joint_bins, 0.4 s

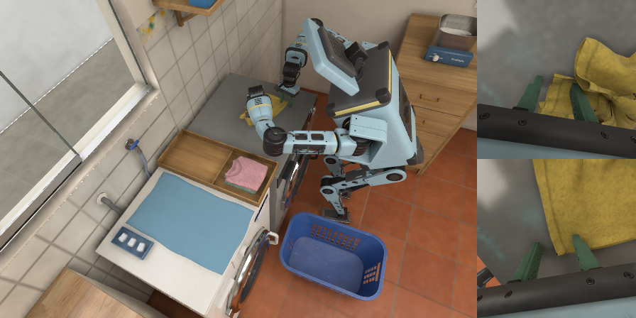R joints 133 37 -98 122 -86 77 18, 430 -100 865, 5 12 -99, 92 -39 0, 50. L joints 127 21 -93 88 101 -85 -61, 529 49 865, -8 -11 -99, 80 -60 0, 45. Torso joints 322. Base. Camera 244 1070 2023, 24 -53 -82, -95 -28 -10

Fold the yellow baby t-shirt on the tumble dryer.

128 128 128 128 128 128 127 93 128 128 128 129 128 128 128 83 128 128 128 128
